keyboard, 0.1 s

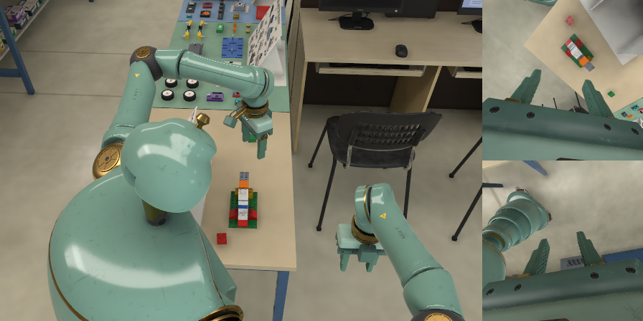R 262 866 548, 1 100 -1, 100 -1 -4, 47. L 38 829 903, 0 100 0, -49 0 87, 70. Base. Camera 1213, 0 70 71, 100 0 0

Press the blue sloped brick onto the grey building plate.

L> a18 f2 w10 e1 x23
